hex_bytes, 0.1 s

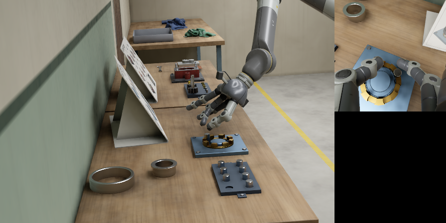R 111 522 1695, -70 66 -28, -39 -2 92, 26, tips 0 -26 176, 30 116 164, 0 24 178, -30 120 161. Base. Camera 612, -2 27 96, 100 6 0

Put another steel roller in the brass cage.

88871682E85E7BE7A7D368008008008008107F1800800800800800800800800800
